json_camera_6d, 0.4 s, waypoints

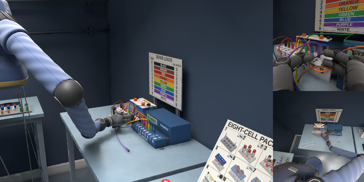R -47 154 1845, 63 -15 76, 78 14 -61, 23, tips 0 -23 158, 15 22 160, -15 23 161. Base. Camera 690, -2 -97 -25
{"arm": {"position": [-0.047, 0.154, 1.845], "rotation": [0.013, -0.978, -0.209, 0.777, 0.141, -0.613], "gripper": 0.023, "thumb": [0.000, -0.023, 0.158], "index": [0.015, 0.022, 0.160], "middle": [-0.015, 0.023, 0.161]}, "base": [0.000, 0.000, 0.000]}

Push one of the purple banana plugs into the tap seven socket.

{"arm": {"position": [-0.088, 0.139, 1.789], "rotation": [0.017, -0.999, -0.052, 0.779, 0.046, -0.625], "gripper": 0.023, "thumb": [0.000, -0.023, 0.158], "index": [0.015, 0.022, 0.160], "middle": [-0.015, 0.021, 0.160]}, "base": [0.000, 0.000, 0.000]}
